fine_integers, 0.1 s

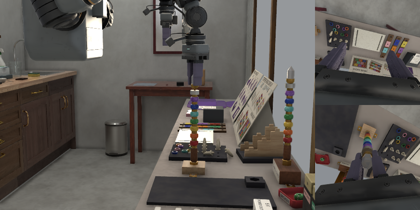R 415 20 1108, 0 0 -100, -51 86 0, 23. L 295 445 1233, 0 0 -100, 0 100 0, 94. Base. Camera 409 -1334 1242, -9 98 -15, 100 9 0
41520,2038,110776,8364,-30265,20,2337,29532,44534,123297,3,-31410,2,9400,0,0,0

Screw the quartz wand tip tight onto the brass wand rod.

41611,2017,110678,5304,-31034,42,3837,29542,44547,123337,3,-31414,-2,9400,-18,-8,-6
